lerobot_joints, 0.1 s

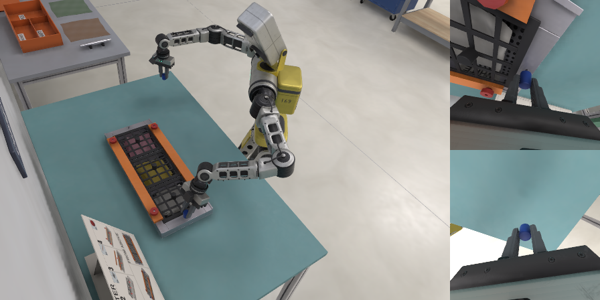R joints 88 28 -88 61 88 -90 -42, 573 -205 118, 0 0 -100, 97 -26 0, 23. L joints 98 111 -109 105 -115 62 50, 298 618 73, 28 32 -91, -75 66 0, 23. Torso joints 445. Base. Camera 178 1372 1267, 0 -69 -73, -99 -10 9
{"right_j1.pos": 87.5, "right_j2.pos": 28.3, "right_j3.pos": -87.7, "right_j4.pos": 61.4, "right_j5.pos": 87.5, "right_j6.pos": -90.1, "right_j7.pos": -42.0, "right_grip.pos": 21, "left_j1.pos": 97.7, "left_j2.pos": 111.2, "left_j3.pos": -109.5, "left_j4.pos": 104.9, "left_j5.pos": -115.2, "left_j6.pos": 61.8, "left_j7.pos": 50.2, "left_grip.pos": 21, "t1.pos": 445.0, "forward.pos": 0.0, "left.pos": 0.0, "turn_left.pos": 0.0}

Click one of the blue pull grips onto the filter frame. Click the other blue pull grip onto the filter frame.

{"right_j1.pos": 87.5, "right_j2.pos": 28.3, "right_j3.pos": -87.6, "right_j4.pos": 61.4, "right_j5.pos": 87.5, "right_j6.pos": -90.1, "right_j7.pos": -42.1, "right_grip.pos": 9, "left_j1.pos": 97.4, "left_j2.pos": 110.9, "left_j3.pos": -110.0, "left_j4.pos": 104.7, "left_j5.pos": -115.2, "left_j6.pos": 61.0, "left_j7.pos": 50.5, "left_grip.pos": 9, "t1.pos": 445.0, "forward.pos": 0.0, "left.pos": 0.0, "turn_left.pos": 0.0}
